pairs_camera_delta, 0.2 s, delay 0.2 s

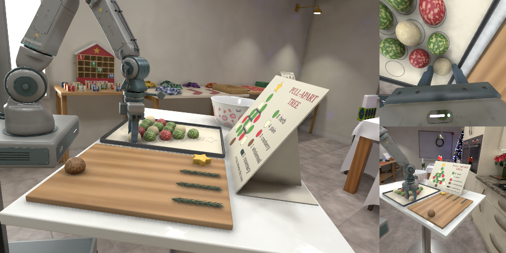R -192 32 823, -10 96 27, 37 29 -88, 48. Base. Camera 303, 10 -95 -28

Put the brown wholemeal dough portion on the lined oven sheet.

position x=-3 y=-44 z=-40 grip=+12
